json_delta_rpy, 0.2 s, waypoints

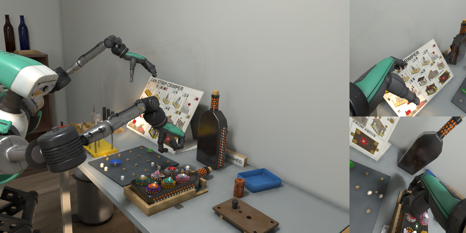R 674 -177 98, 1 -1 -100, 98 21 0, 11, tips 18 29 107, 17 65 108, 7 44 74, -10 40 66, -21 39 60. L 666 265 296, 20 -31 -93, -98 -4 -19, 96, tips 15 12 123, 21 -106 124, 4 -106 125, -13 -107 122, -28 -104 102. Base. Camera 354 -1146 555, 31 90 -30, 95 -31 4

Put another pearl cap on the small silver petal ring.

{"right": {"position": {"x": -15.4, "y": 29.8, "z": -18.5}, "rotation": {"roll": 0.4, "pitch": 0.3, "yaw": 9.0}, "thumb": {"thumb_x": -0.2, "thumb_y": -0.2, "thumb_z": 0.8}, "index": {"index_x": 0.0, "index_y": -0.1, "index_z": -0.1}, "middle": {"middle_x": 0.0, "middle_y": 0.1, "middle_z": 0.2}, "ring": {"ring_x": 0.0, "ring_y": 0.1, "ring_z": 0.0}, "little": {"little_x": 0.2, "little_y": -0.1, "little_z": 0.1}}, "left": {"position": {"x": -0.1, "y": -0.2, "z": 0.1}}, "base": {"forward": -0.1, "left": 0.0, "turn_left": 0.0}}
